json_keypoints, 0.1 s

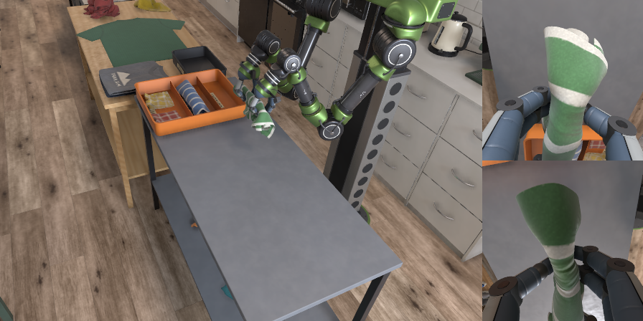R 512 -52 232, 6 9 -99, -100 2 -6, 5, tips 0 -12 143, 12 13 145, -12 8 144. L 510 70 233, 7 -9 -99, 100 3 6, 4, tips 0 11 143, 12 -6 144, -12 -14 145. Base. Camera 1149 1168 1083, -35 -67 -65, -91 42 5
{"right": {"points": [504.0, -62.5, 351.1, 524.1, -52.0, 232.6, 499.3, -51.5, 231.0], "thumb": [0.0, -11.5, 143.4], "index": [11.5, 13.0, 145.4], "middle": [-11.5, 8.0, 143.7]}, "left": {"points": [502.4, 80.4, 351.8, 522.2, 70.1, 233.3, 498.3, 69.4, 231.8], "thumb": [0.0, 11.1, 142.9], "index": [11.5, -6.3, 143.8], "middle": [-11.5, -13.7, 144.9]}, "base": [0.0, 0.0, 0.000]}

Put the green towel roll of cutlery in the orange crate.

{"right": {"points": [504.0, -62.5, 351.3, 521.3, -51.7, 232.6, 501.4, -51.4, 231.4], "thumb": [0.0, 9.6, 132.2], "index": [11.5, -4.7, 137.5], "middle": [-11.5, -3.8, 138.6]}, "left": {"points": [502.0, 79.3, 351.8, 520.5, 69.3, 233.3, 500.6, 68.6, 231.9], "thumb": [0.0, -8.5, 132.3], "index": [11.5, 5.0, 138.3], "middle": [-11.5, 4.8, 138.2]}, "base": [0.0, -6.8, 0.000]}
